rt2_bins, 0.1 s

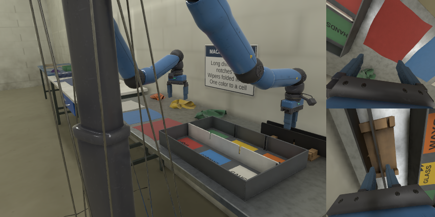R 600 -418 102, 0 0 -100, -93 36 0, 30. L 561 159 186, 0 0 -100, 0 100 0, 94. Base. Camera -548 -556 512, 77 57 -29, 58 -81 -5

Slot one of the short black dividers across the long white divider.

0 128 128 126 128 128 128 174 128 128 128 128 128 128 0 128 128 128
